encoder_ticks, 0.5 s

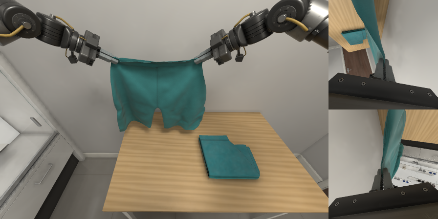R joints 109 36 -86 80 -54 24 48, 675 -140 571, 35 71 -61, -87 1 -49, 4. L joints 114 43 -98 78 -45 36 46, 674 207 570, 33 -75 -58, 87 0 49, 4. Torso joints 875. Base. Head 0 42. Camera 135 0 778, 74 0 -67, 0 -100 0
3286,2462,1073,2960,1433,2322,2600,4,3341,2538,935,2940,1536,2458,2570,4,875,0,0,2048,2048,2526

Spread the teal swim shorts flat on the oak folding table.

3271,2444,1029,2932,1542,2216,2489,6,3302,2517,931,2892,1631,2372,2460,5,875,0,0,2048,2047,2527
